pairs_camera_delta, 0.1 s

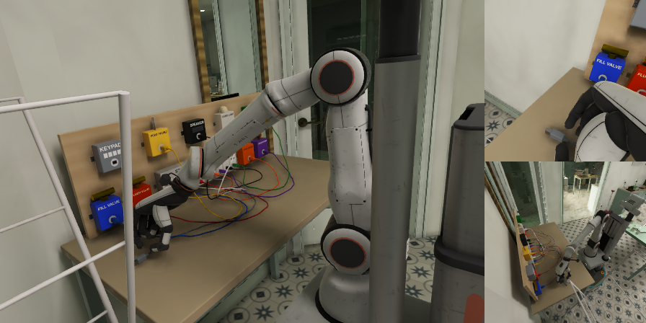R -265 247 843, -12 99 -7, -87 -6 50, 16, tips 24 40 155, 24 93 157, 9 62 105, -14 57 94, -30 55 85. Base. Camera 485, -10 -95 -30

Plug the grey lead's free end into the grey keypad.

position x=-1 y=+1 z=+0 grip=+1 thumb thumb_x=+0 thumb_y=+0 thumb_z=+0 index index_x=+0 index_y=+0 index_z=+0 middle middle_x=+0 middle_y=+0 middle_z=+0 ring ring_x=+0 ring_y=+1 ring_z=-1 little little_x=+0 little_y=+0 little_z=+0 | base forward=+0 left=+0 turn_left=+0.0
